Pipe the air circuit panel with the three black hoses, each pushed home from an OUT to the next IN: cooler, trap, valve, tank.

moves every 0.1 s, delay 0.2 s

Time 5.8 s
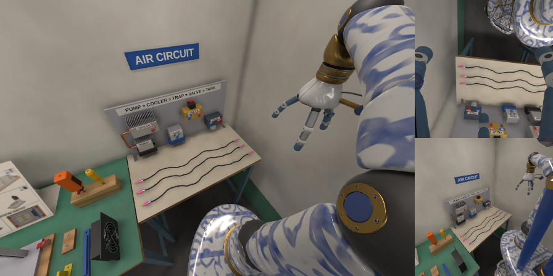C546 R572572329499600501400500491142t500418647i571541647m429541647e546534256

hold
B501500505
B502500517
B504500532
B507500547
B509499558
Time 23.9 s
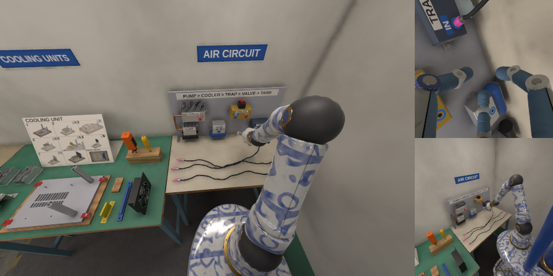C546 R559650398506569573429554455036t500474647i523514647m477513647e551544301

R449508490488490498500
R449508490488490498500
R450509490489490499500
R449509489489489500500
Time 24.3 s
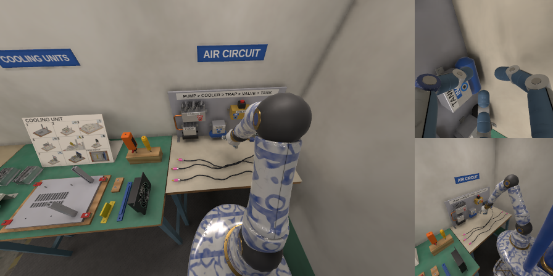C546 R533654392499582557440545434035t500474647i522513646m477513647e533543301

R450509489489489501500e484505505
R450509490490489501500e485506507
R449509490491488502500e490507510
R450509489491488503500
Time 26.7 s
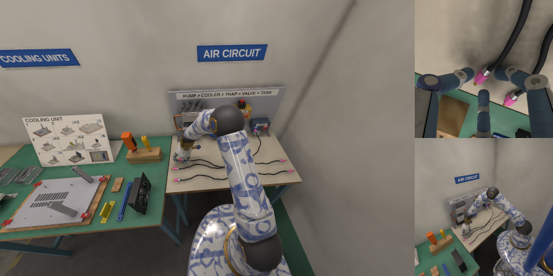C546 R461680375468594511488508401030t500477647i520512646m480512647e517563323

R499504501t500505500i500499503m505497500
R499504501t500501500i505502503m503498500
Rt500508496i497497498m510494494
R499505500t500516492i489492493m518489488
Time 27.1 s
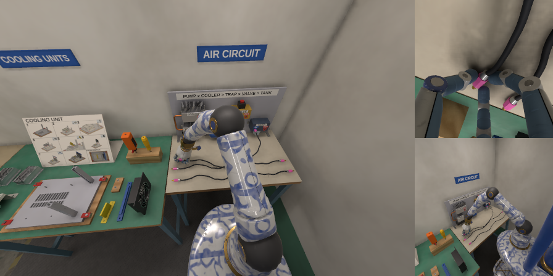C546 R461681375468594512488508401017t500482647i511508644m485509648e517564324

R499505500t500521488i482488488m524485483
Ri484488489m518485486
R500498499i485487489m512485490
R500491499m510485491
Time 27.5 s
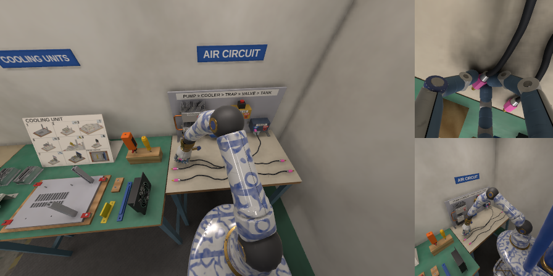C546 R461682375468594512488509401009t500483646i508508642m495508643e517564324

R500483500t500518491i489488492m506486493
R500479500t500514493i493490495m502488496
R500486500t500515493m502487496
R500495501t500516492i494489494
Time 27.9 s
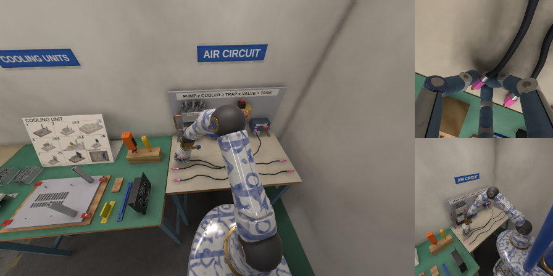C546 R461677375468594512487508401009t500483646i508507643m494508643e518561322

Rt500517491m502488496
hold
R500498500t501520489i492487492m505486494
R501491501500504500500t501525486i487484488m510483490
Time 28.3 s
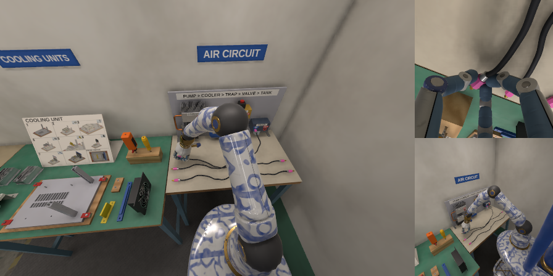C546 R461674375468594512487508401009t500482647i508507643m493507644e518560321

R503484503500509500500t501526485
R507480508500514501500i487484488m510482490
R511478514500517501500t501526484m509482490
R514478518500517501500t501527484
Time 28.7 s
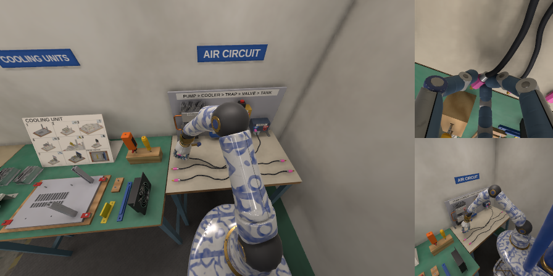C546 R461671376469594514481508402008t500483646i507507642m493507644e518558319

R515479519500517501500t501530481i485482485m512480487
R516480521500518501500t501527483i488484488m508482490
R516480521500518501500t501529481i487483486m509481489
R516480520500517501500t500523487i483488487m520486484
